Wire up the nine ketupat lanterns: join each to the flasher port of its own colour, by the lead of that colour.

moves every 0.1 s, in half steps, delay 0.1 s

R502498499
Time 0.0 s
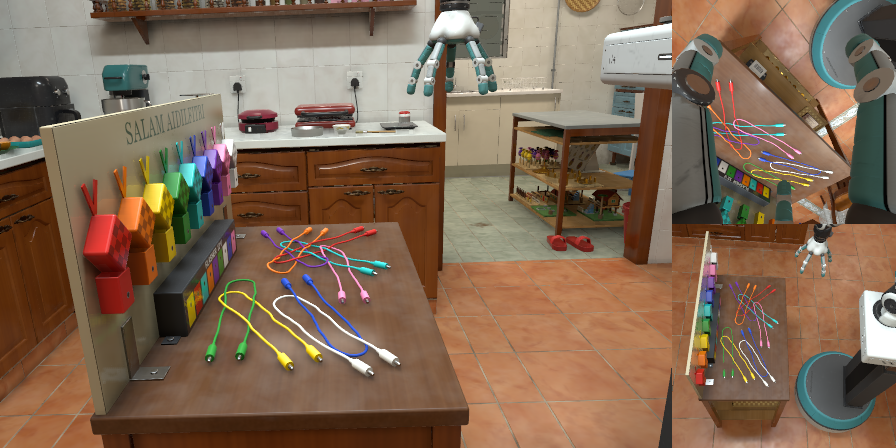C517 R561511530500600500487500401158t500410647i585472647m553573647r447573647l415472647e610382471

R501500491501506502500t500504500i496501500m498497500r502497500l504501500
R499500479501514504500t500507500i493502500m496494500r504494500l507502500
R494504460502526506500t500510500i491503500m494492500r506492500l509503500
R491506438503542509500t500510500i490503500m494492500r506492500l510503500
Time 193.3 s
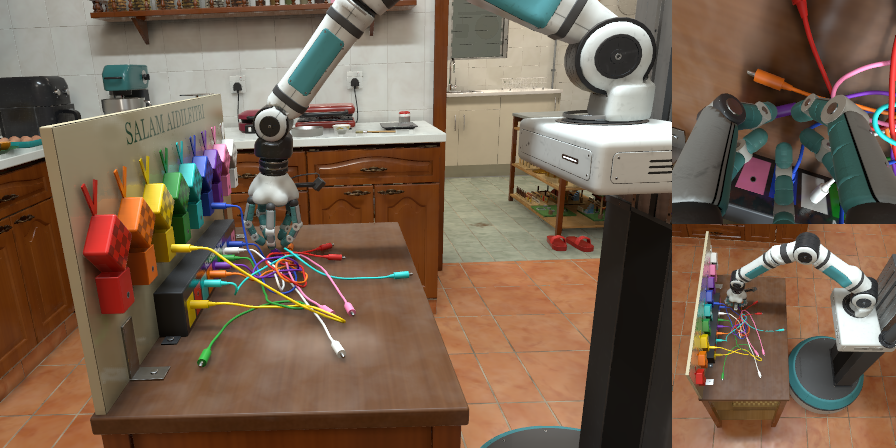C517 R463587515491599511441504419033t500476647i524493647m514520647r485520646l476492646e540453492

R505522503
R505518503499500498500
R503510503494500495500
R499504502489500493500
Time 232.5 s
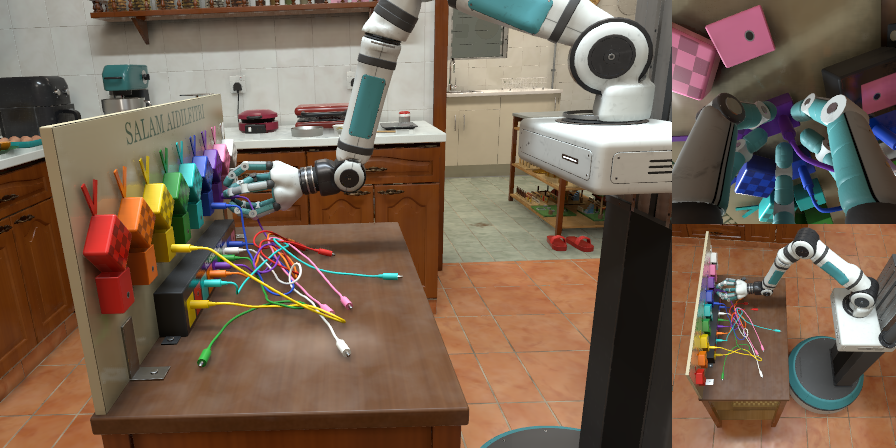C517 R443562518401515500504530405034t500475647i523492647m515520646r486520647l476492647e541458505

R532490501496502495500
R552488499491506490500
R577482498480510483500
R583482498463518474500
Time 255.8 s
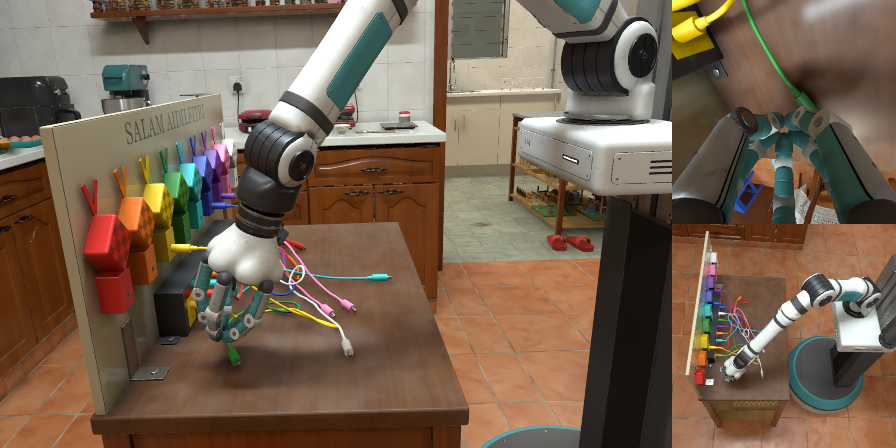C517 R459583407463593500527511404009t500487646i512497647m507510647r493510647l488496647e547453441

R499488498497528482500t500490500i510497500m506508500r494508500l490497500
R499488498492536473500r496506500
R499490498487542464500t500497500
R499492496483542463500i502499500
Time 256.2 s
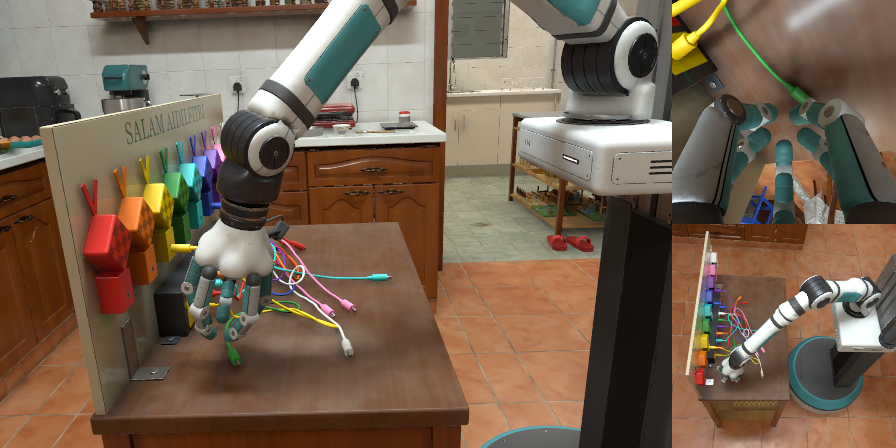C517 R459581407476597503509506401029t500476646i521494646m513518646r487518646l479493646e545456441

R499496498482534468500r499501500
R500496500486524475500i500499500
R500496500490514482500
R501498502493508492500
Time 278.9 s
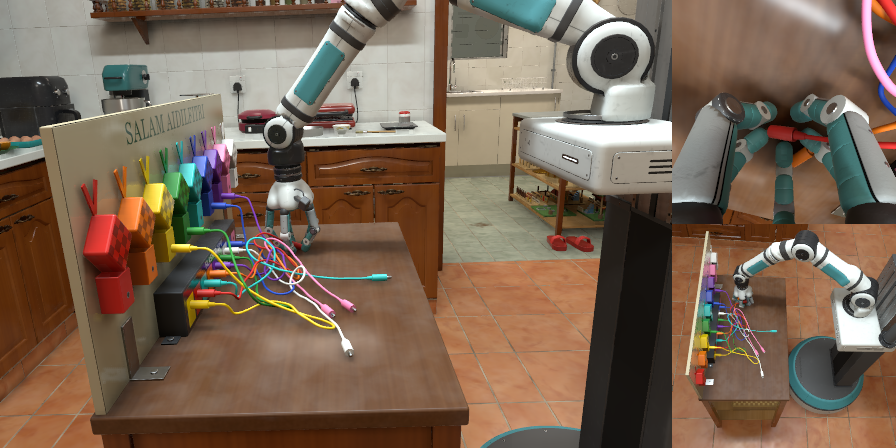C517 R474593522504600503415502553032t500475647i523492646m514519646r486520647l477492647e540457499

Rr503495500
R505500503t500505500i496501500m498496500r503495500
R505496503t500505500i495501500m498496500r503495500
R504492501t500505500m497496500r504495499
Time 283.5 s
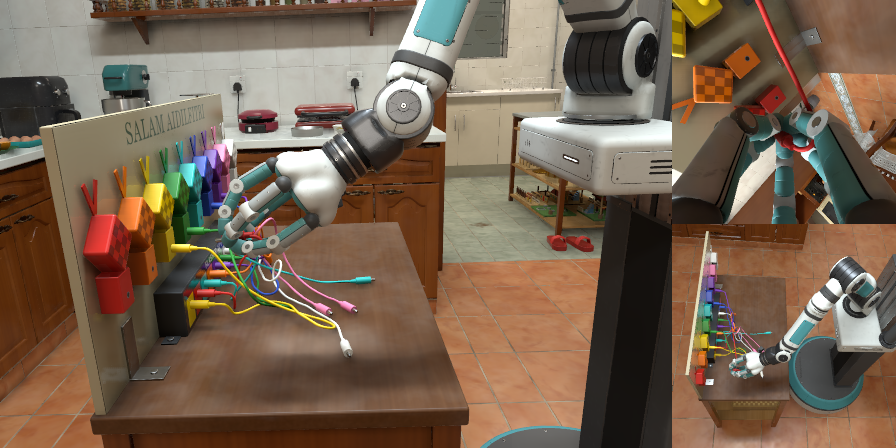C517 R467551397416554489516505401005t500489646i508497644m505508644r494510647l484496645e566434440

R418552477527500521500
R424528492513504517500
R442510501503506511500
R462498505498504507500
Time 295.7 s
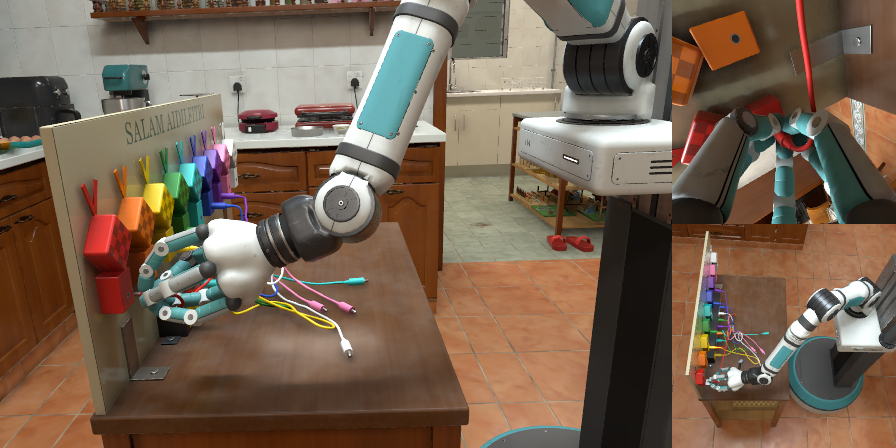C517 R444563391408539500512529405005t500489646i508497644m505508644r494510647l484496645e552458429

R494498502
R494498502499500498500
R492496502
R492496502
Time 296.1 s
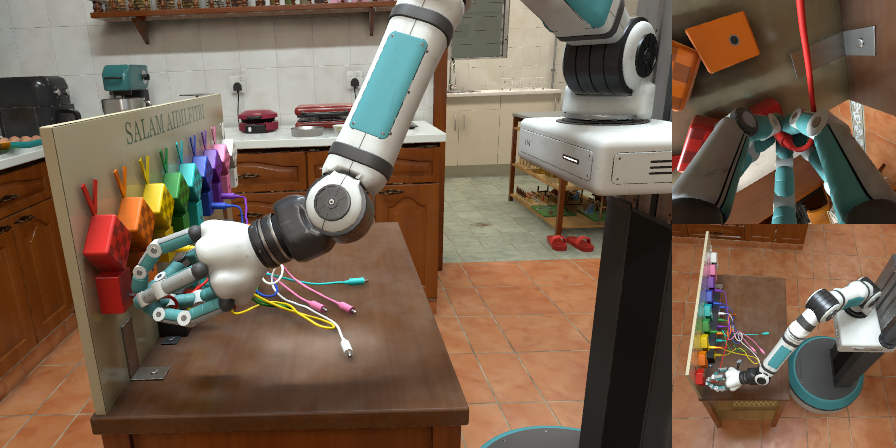C517 R443564391409541501512528405005t500489646i508497644m505508644r494510647l484496645e551459429

R489498499
R487498500
R487498500
hold
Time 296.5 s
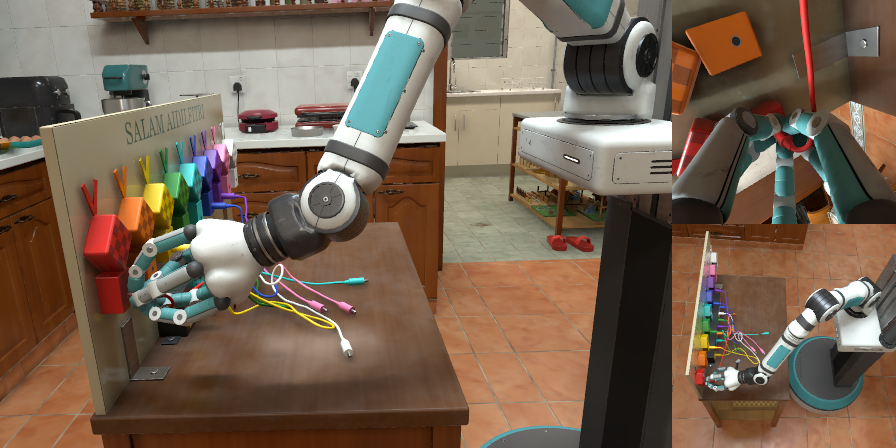C517 R442564391409541501512528405005t500489646i508497644m505508644r494510646l484496645e551459429

R489498499
hold
hold
R489498499501500502500
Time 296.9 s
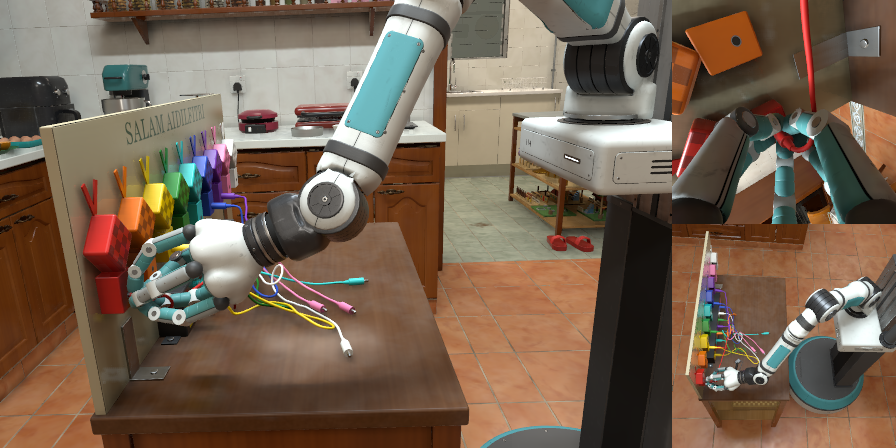C517 R441564391409541501512528405005t500489646i508497644m505508644r494510646l484496645e550459429

R490498501500500506500t500528478i467511468m480471469r523467463l534510471
R490498501500500513500t500525482i471510475m483475475r520470470l529508477
R489498499499500517500t500522485i474509479m484478479r518473475l526507481
R489498499499500517500t500520487i477508482m486480482r517475478l523506484
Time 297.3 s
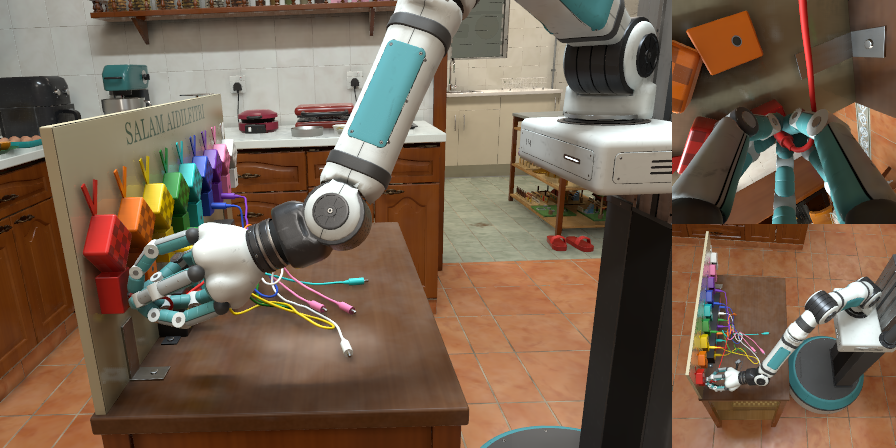C517 R441564391407536501510530405005t500489646i508497644m505508644r494510647l484496645e550461428

R489496499499500517500t500519488i478508484m487481484r516476480l521506486
R489496499498498515500t500518489i480508485m488483486r515478482l520506487
R489494499499498511500i481507486l519505488
Rt500517489m488484487r514479483l518505488
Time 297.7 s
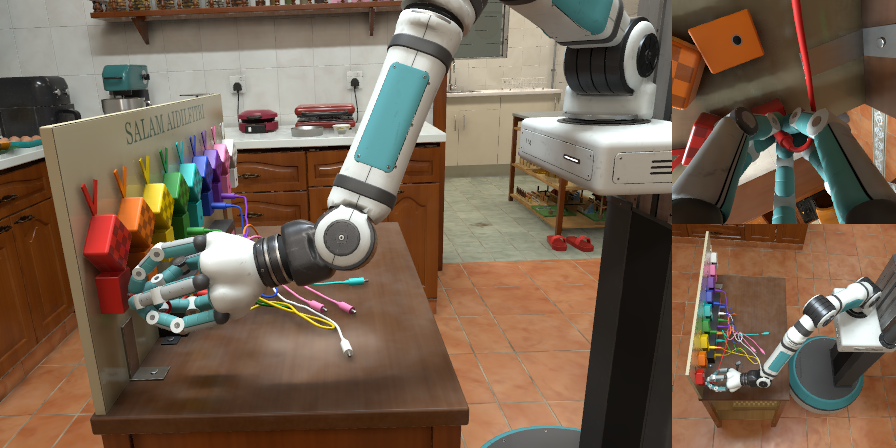C517 R441564391403526501507530405005t500488646i508496645m506508644r494510647l484495645e549465427

Rt500516490i482507487r513479484l517505489
Rm489485488r513480484
Rt500520487i478508483m486482483r516476479l521506485
Rt500529478i467512468m479472469r523467464l533510472
R487492500t500533473i462513460m477468461r525463455l538512464
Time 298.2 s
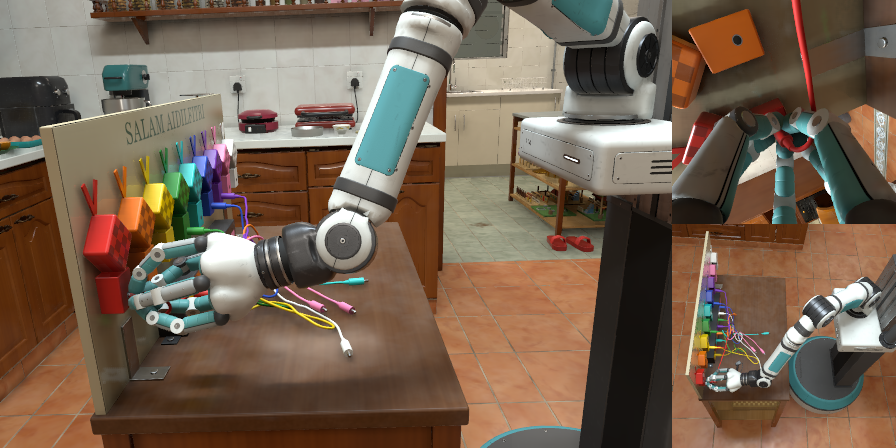C517 R441564391403525501507530405006t500488646i509496645m506508644r494510647l484495645e549466427

R485490500t500533472m476468460
Ri462513460
R481490500
R477490499
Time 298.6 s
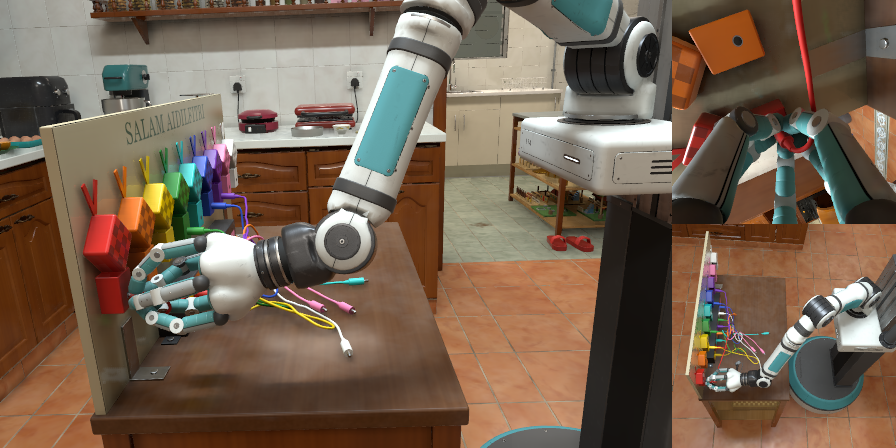C517 R441564391403525501507530405004t500489645i508496644m506507644r495510646l485496644e549466427

R472490498
R468490499
R468490499
hold
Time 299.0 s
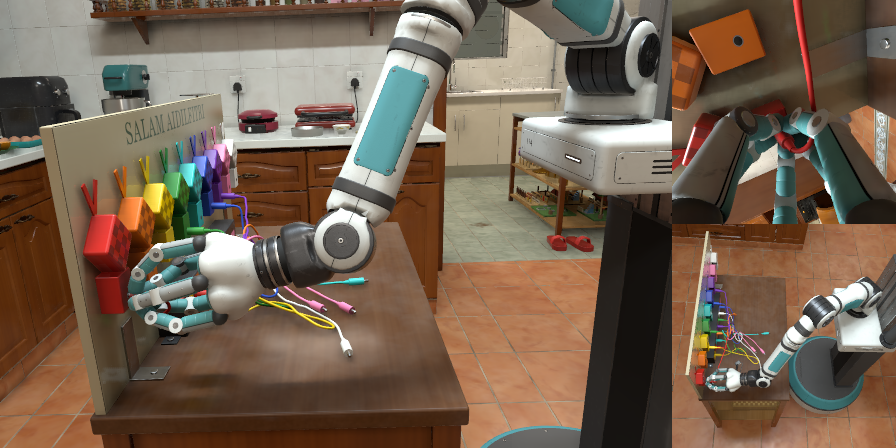C517 R441564391403525501507531405004t500489645i508497644m506507644r496510646l485497644e548466427

hold
R470490497
R470488497
R468486497
R468484497
R470484497
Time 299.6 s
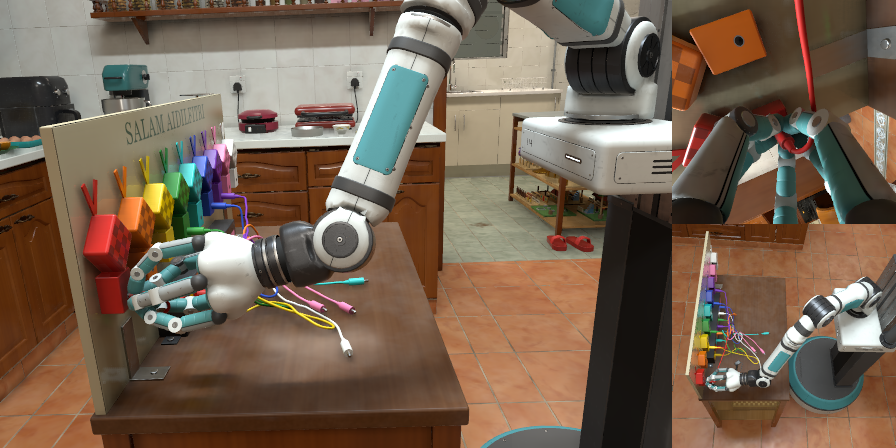C517 R440564391403525501507531405004t500490645i508496644m506507644r497510646l485497643e548466427

R474482496
hold
hold
R487490498t500528477i466512466m477472466r521465462l533508471
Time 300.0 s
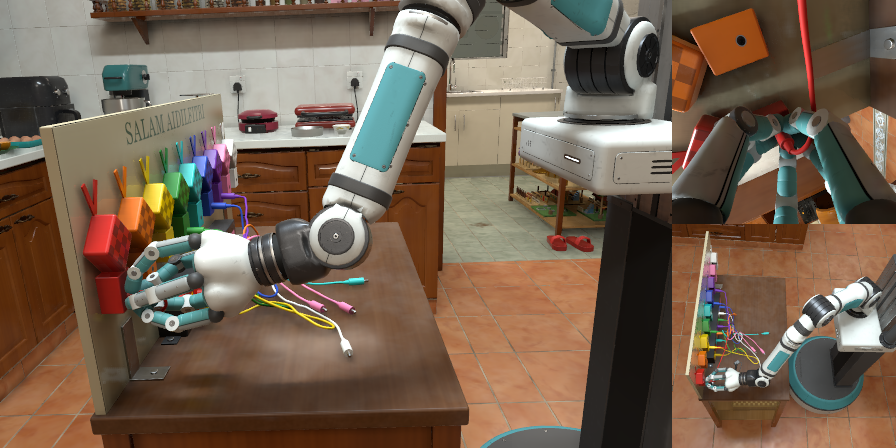C517 R440564391403526501507531405004t500490645i508496644m507506644r498511646l486498643e548466427

R499498498t500513490i482507485m487486485r510480482l519504487
R504498499t500494499i506499499m502505499r495501497l499498500
R506496500t500487502i515497503m508513503r489510501l492495503
R507496502t500486502i517497503m508515503r488510501l491495503
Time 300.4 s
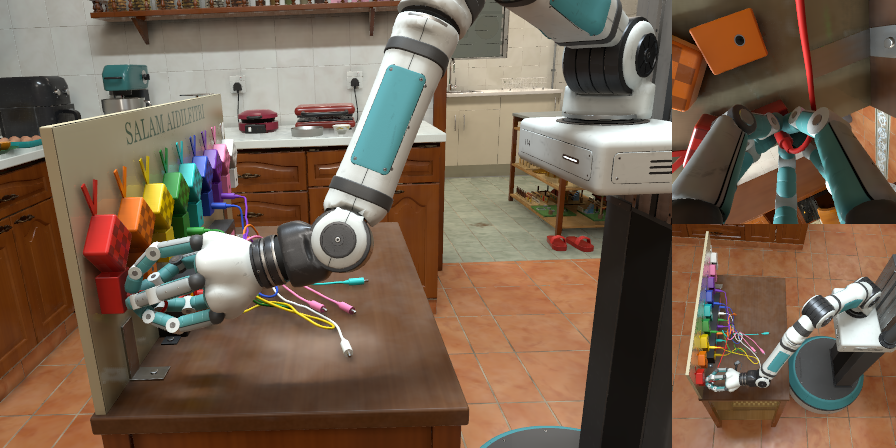C517 R440564391403525501507530405007t500487645i509495644m507507643r496511645l485497644e548466427

Rt500491502i517497504m506511504r490509503l491496504
Rt500497500i515498503m502504501r496504501l495498501
Ri514498503r500501501l497499501
R501500504t500501500r501499500l497499501
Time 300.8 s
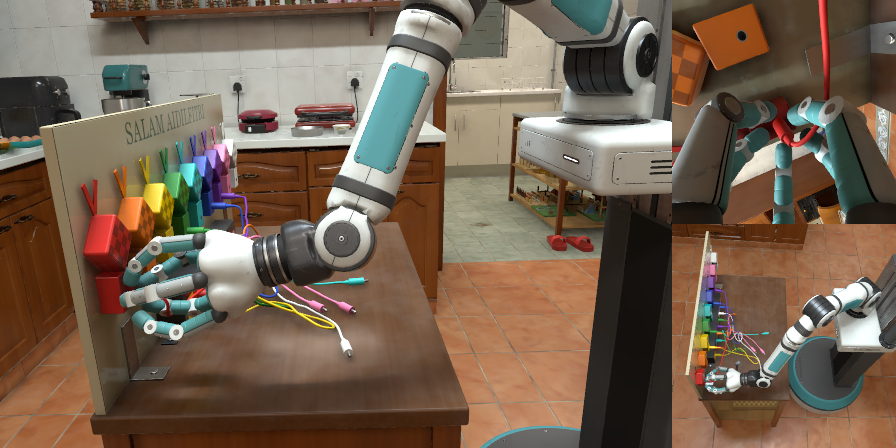C517 R441563391403524501507530405034t500475647i520493645m515520647r485520646l478492646e549465427

Ri511499503
R506500505
R510500505i509499503
R520496504501500498500l499500501
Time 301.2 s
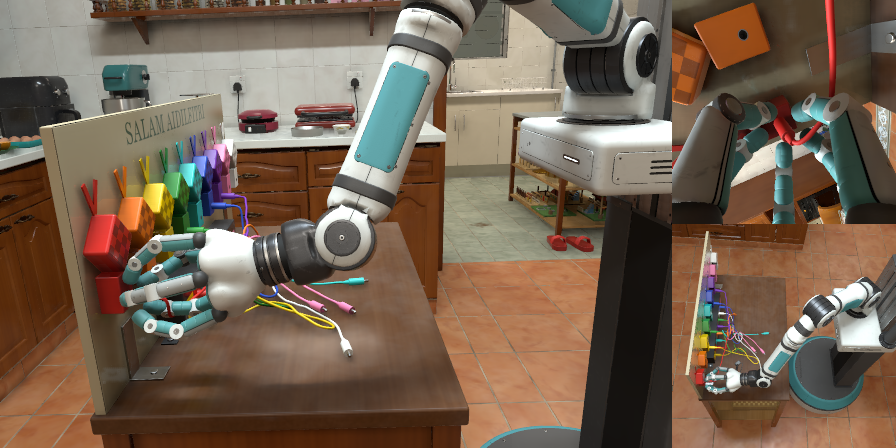C517 R441563390403524501507530405033t500476647i524492646m514520646r486520647l476492647e549465427

R535492504503498495500i507499503l501501500
R556482506498494492500
R578470510488492487500i505500502
R580460524468496478500i504500501
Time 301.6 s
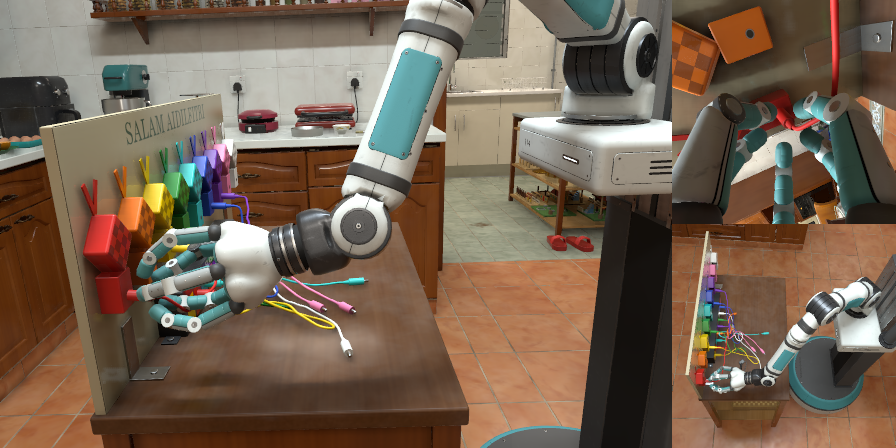C517 R447561391404528499510530405033t500476647i527491648m514520646r486520647l476492647e552458427

R564448539443504469500i498501499
R542448569426516464500i494501498
R528458598425526460500i493501498
R522470621431534460500
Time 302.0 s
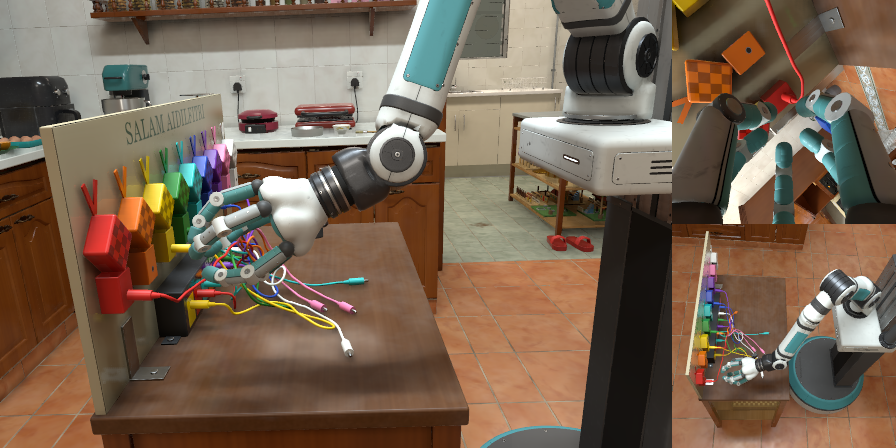C517 R461552399411544487509491401033t500476647i528492648m514520646r486520647l476493647e562438439

R520478634438542462500
R519486638446546466500
R519490638453546468500
R519494638458548471500
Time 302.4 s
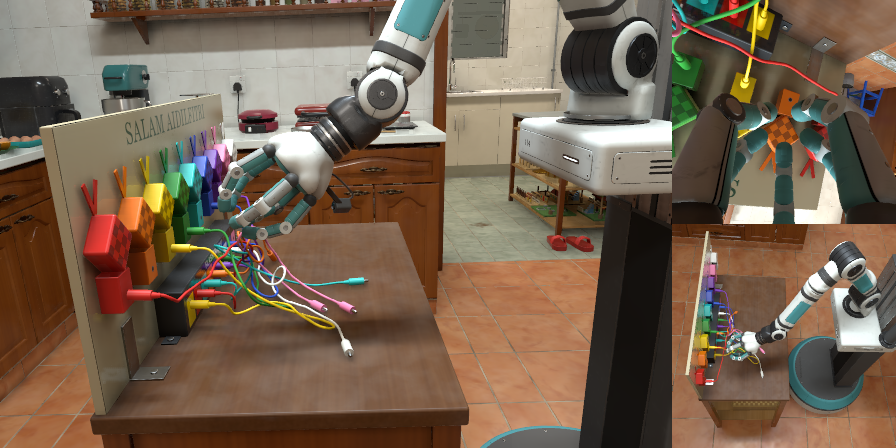C517 R466548426422561487474449418033t500476647i524493647m514520646r486520647l476493647e568426457

R517498639460552472500
R517502639463556474500
R517506639465558475500
R518510635468558478500
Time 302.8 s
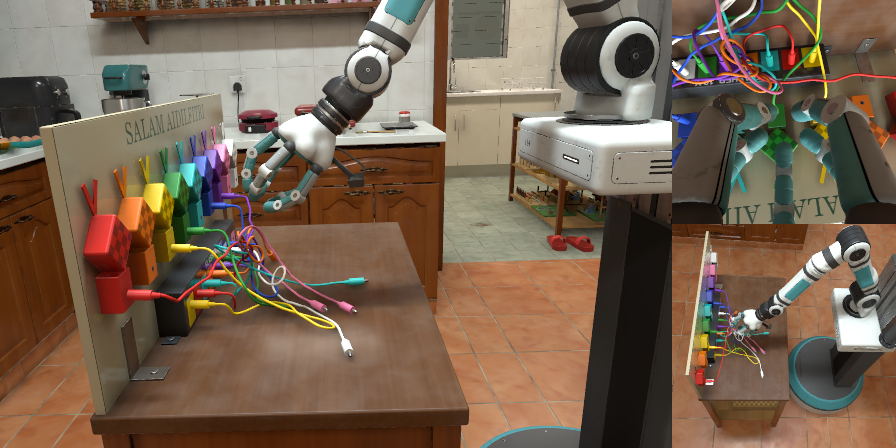C517 R470548456432573494437438454033t500476647i524493647m514520646r486520647l476493647e573421470

R517516631470558478500
R513522613473552481500
R510524581481540485500
R509526558488530487500
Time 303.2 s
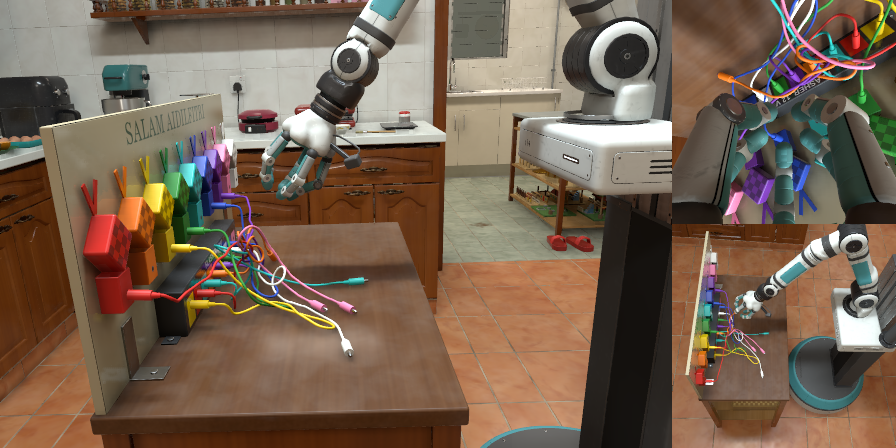C517 R473551482444583502417444499033t500476647i524493647m514520646r486520647l476493647e573421478

R508524548492528488500
R508524546492528488500
R504524547490528488500
R498552547488534483500
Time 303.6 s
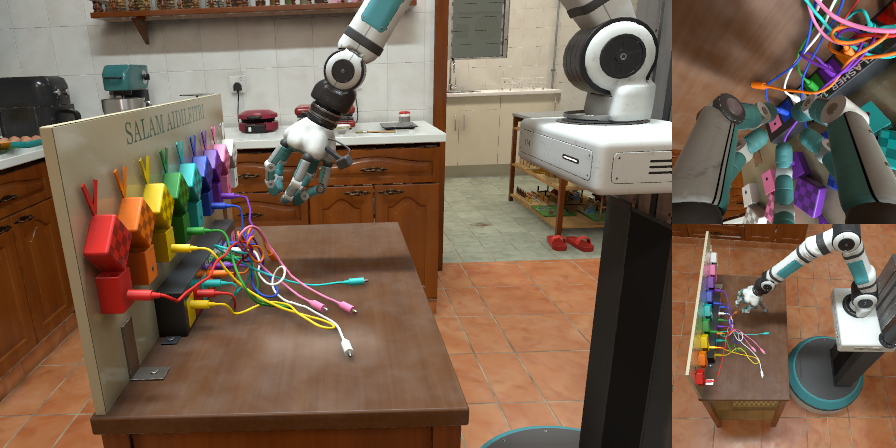C517 R474557493453588506414453521033t500476647i524493647m514520646r486520647l476493647e569423482

R488580543487540477500
R482580531490532480500
R479558515495516489500
R485532505499506496500
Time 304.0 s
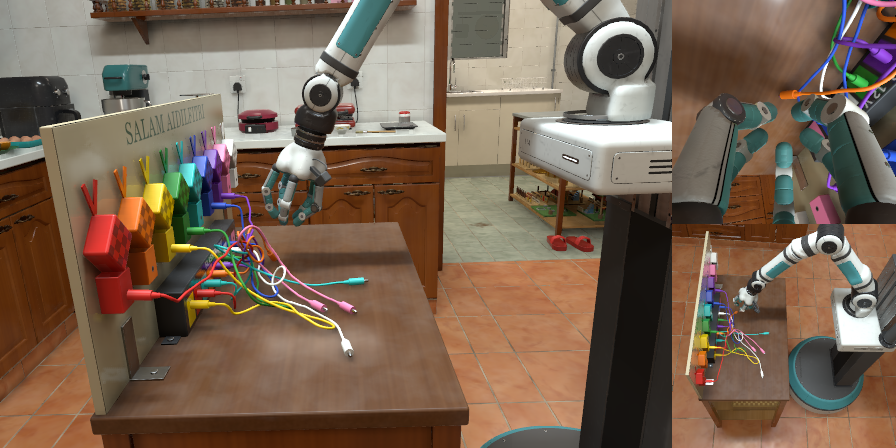C517 R472572502469595508417469546033t500476647i524493647m514520646r486520647l476493647e556433486

R492516502
R498506501
hold
hold
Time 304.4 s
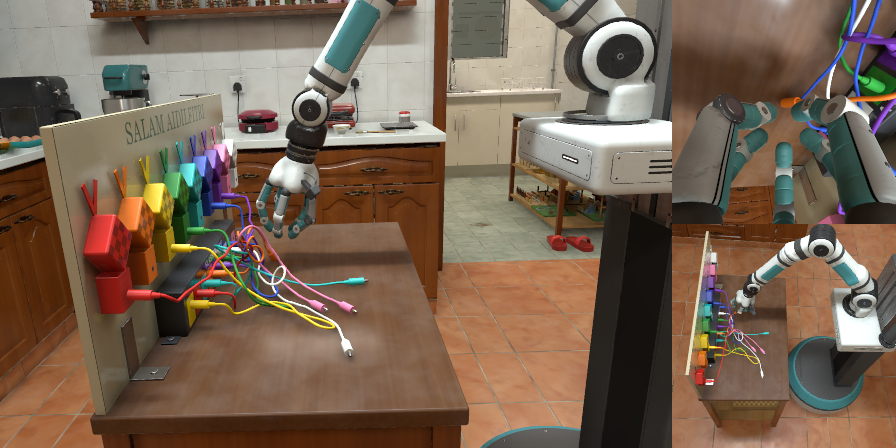C517 R470577502471595508418471549033t500476647i524493647m514520646r486520647l476493647e551437487

R497508497506496500500
R491518492513494500500
R486526490517492501500
R485530492518490503500
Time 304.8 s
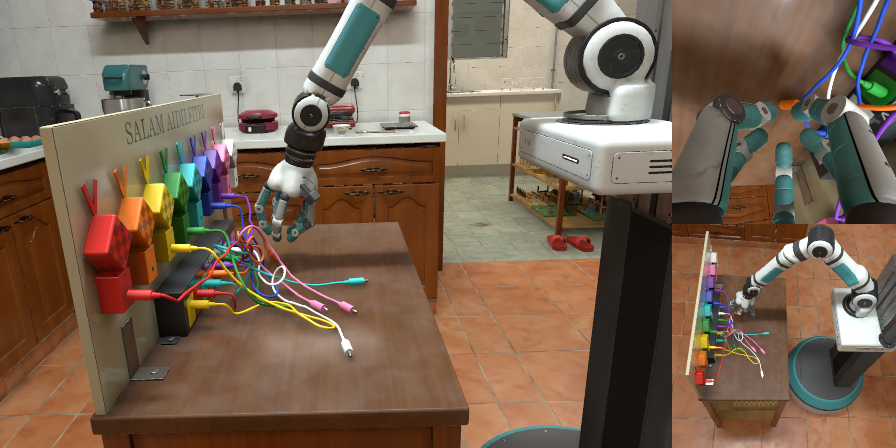C517 R469579502470595512417469545033t500476647i524493647m514520646r486520647l476493647e550439486

R487530498514492504500
R491528505509494503500
R492526509
R494522506502500499500
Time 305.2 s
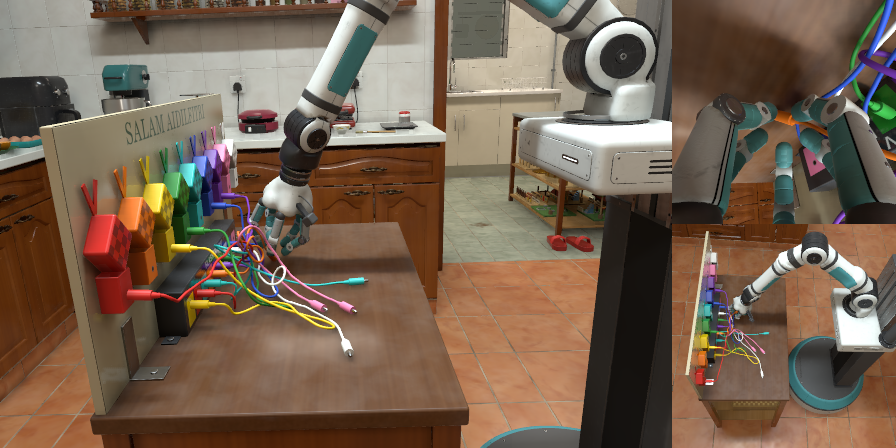C517 R466586501468593519415463537033t500476647i524493647m514520646r486520647l476493647e545444483

R495518506
R497512503
hold
R501500502
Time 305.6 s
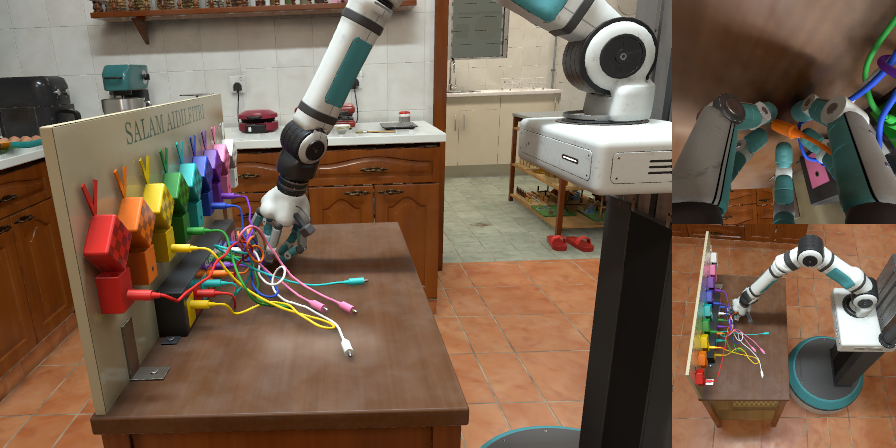C517 R464590502468593520415463537033t500476647i524493647m514520646r486520647l476493647e542448484

hold
hold
R501496502t500502500i498501500m499499500r501499500l503501500
Rt500505500i494502500m497496500r503496500l506502500
R501496504t500505500
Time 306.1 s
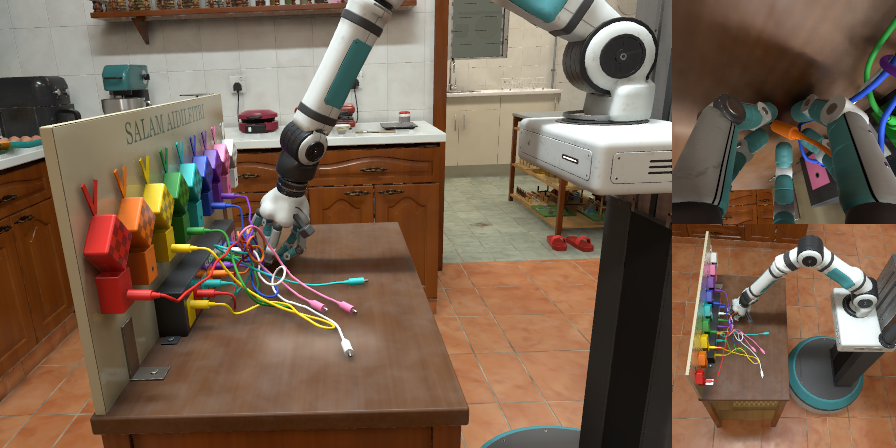C517 R464590502468593520415463536031t500477647i523493647m514519646r486519647l477493647e542448484

R503496503t500505500i494502499m497496500r503496500l506502499
Rt500505500i494502499m497496500r503496500l506502499
R504496501t500505500i494502500m497496500r503496500l506502500
Rt500505500m497496500r503496500l505501500
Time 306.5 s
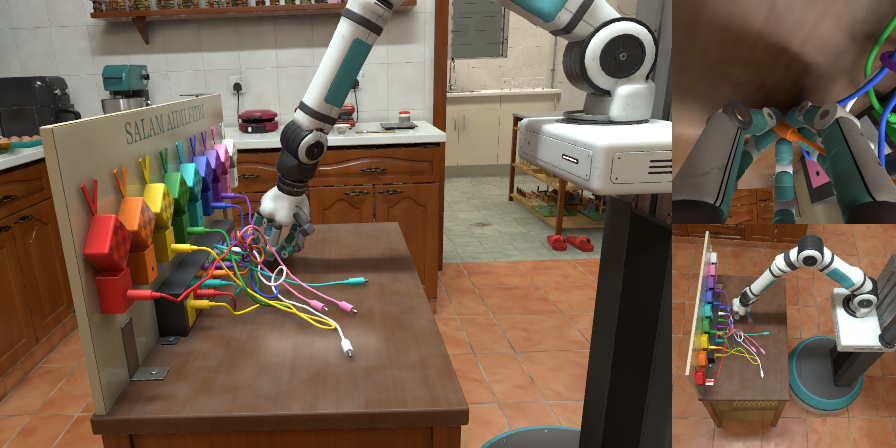C517 R464590503468593520415463536019t500483647i516495647m511515647r489515647l484495647e542448484

R502496501t500505500m497495500r503495500l505501500
R504496501t500505499i500500499m500499499r503495499l501500499
Rt500505500m500500499r504495500
R504496501t500502498i494502497m497495497r502497497l506502497
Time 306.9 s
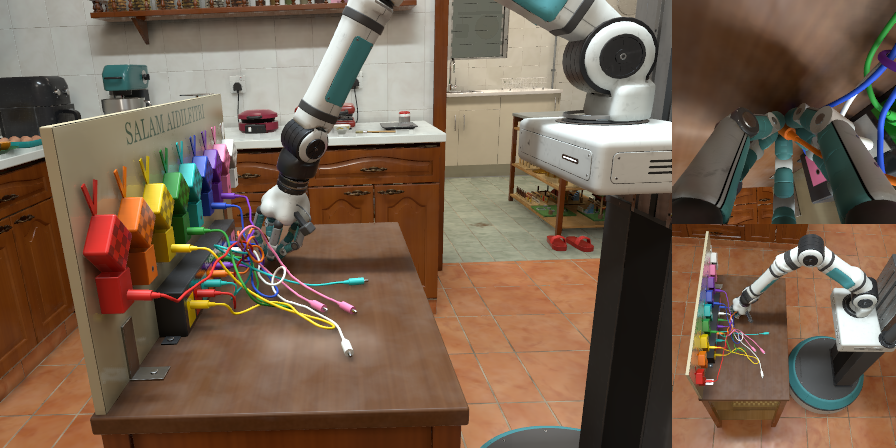C517 R464589503468593520415463537012t500488647i515495647m509513647r492511647l486496647e542447484

R506494500t500505497i489504495m493491495r505493495l510503495
R512488498t500505496m493490495r505493494
R518482499i491504496m495492496
R522476497t500506497
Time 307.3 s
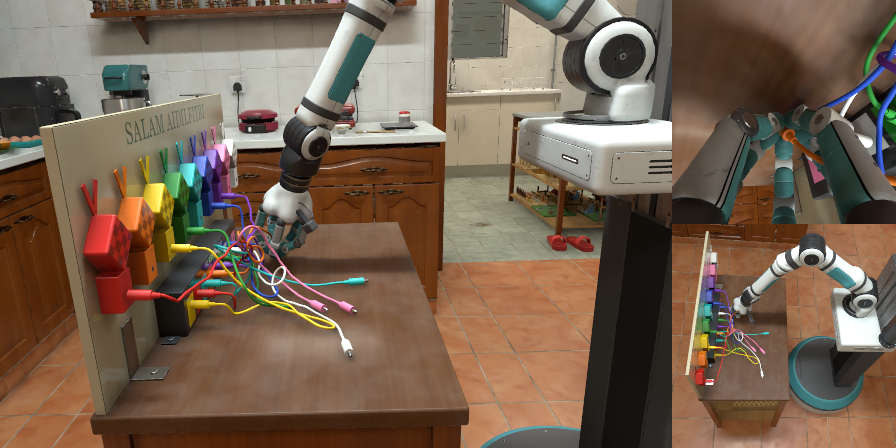C517 R466588502468593520415463537009t500488647i513495647m508512647r492510647l488496646e543446484

R524476497l509503496
R516482497l509503495
Ri491504495m495492495r506493495
Rt500506496m495491495
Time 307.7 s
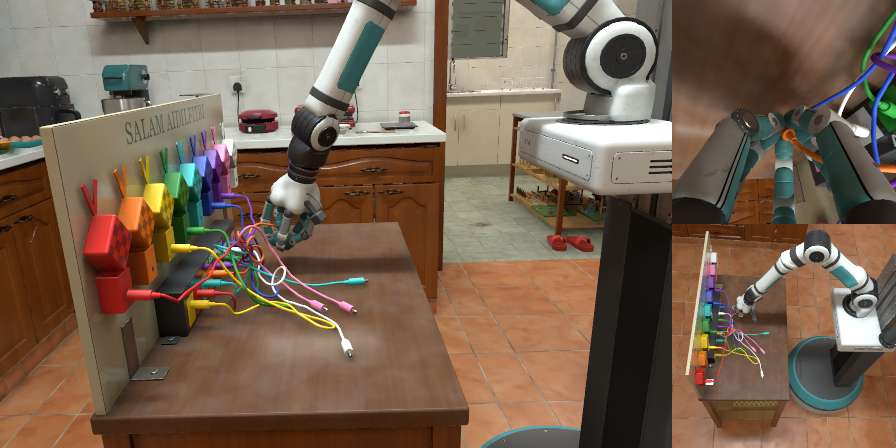C517 R470584502468593520415463536009t500489647i513496647m508512647r492510647l489496647e547442483

Rr506492495l510503495
R502496501t500509494i487505492m492488492r508489492l514504492
R507482502501498502500t500518488i475509481m485477482r516479481l526508481
R513464500499494504500t500528479i463513466m478468467r523469466l537512465
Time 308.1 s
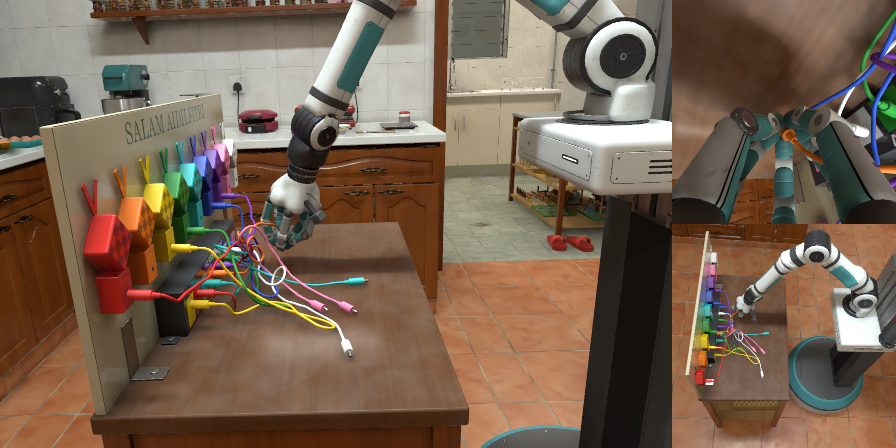C517 R470583502468593520415463536009t500489646i512496647m508512647r493510646l489496646e547441483

R515438495497482509500t500530476i461514462m476466462r524467461l540513460
R514416490498470513500t500530475i461514461m476465461r524467460l539512459
R508410479502458520500t500531474i460515458m475464458r525465457l541512456
R504414465505450524500
